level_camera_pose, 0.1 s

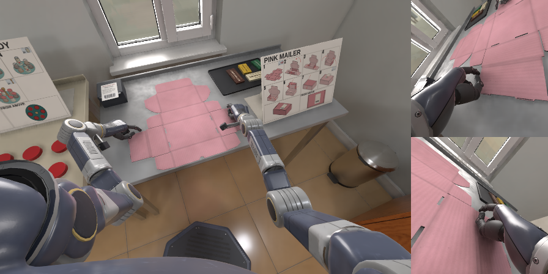R 139 684 569, -5 93 36, -13 -36 92, 0, tips 33 79 94, 29 111 121, 5 40 64, -10 38 59, -22 38 55. L -355 668 430, 5 100 8, -58 9 -81, 0, tips 32 -78 94, 28 -112 120, 5 -40 64, -10 -38 59, -22 -38 55. Base. Head 10 57. Camera 1429, 0 84 55, 100 0 0
R535671392495593536487464592000t500500500i500500500m500500500r500500500l500500500 L411667357505600508442509419000t500500500i500500500m500500500r500500500l500500500 B500500500 E500500

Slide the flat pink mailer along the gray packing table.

R536671389495594533487466593000t500499502i500499501 L413667355505600507442508419000t501499500i501502501l501500500
